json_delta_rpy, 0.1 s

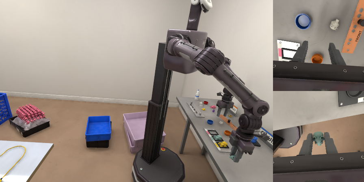R 530 -260 142, 0 0 -100, 61 -79 0, 26. L 350 220 108, 1 1 -100, 64 77 1, 48. Base. Camera 526 -1031 690, -61 69 -38, 72 68 8

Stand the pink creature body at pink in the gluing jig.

{"right": {"grip": 0.17}, "left": {"position": {"x": -8.4, "y": 18.8, "z": -0.6}, "rotation": {"roll": 0.1, "pitch": 0.0, "yaw": -7.1}}}
